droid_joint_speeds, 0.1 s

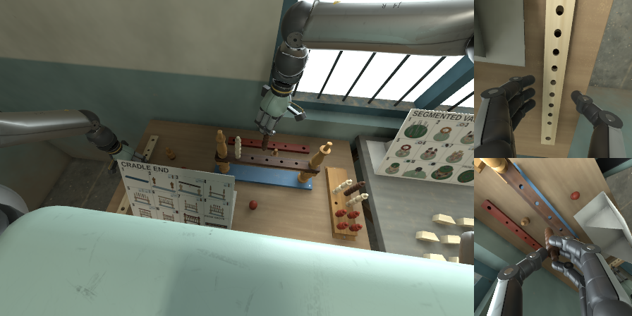R joints 106 16 -110 92 -71 21 24, 527 -43 1058, -8 7 -99, -78 61 11, 18, tips 0 -17 145, 23 3 142, 0 18 147, -23 4 142. L joints 77 65 -122 76 -45 7 15, 443 535 786, 0 -4 -100, -1 100 -4, 58, tips 0 39 145, 23 -37 146, 0 -37 147, -23 -36 147. Torso joints 833. Base. Head 8 60. Camera 122 12 1543, 49 7 -87, 14 -99 0

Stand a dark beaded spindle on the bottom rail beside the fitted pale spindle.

[-0.02, -0.29, 0.02, 0.02, 0.08, 0.01, -0.16, 0.98, 0.000, 0.000, 0.000, 0.000, 0.000, 0.000, 0.000, 0.000, 0.000, 0.000, 0.000, 0.000, 0.02, 0.01, 0.00, 0.02, -0.02, -0.01, 0.01, 0.54, 0.000, 0.000, 0.000, 0.000, 0.000, 0.000, 0.000, 0.000, 0.000, 0.000, 0.000, 0.000, -0.004, 0.000, 0.000, 0.00, 0.00, 0.00]
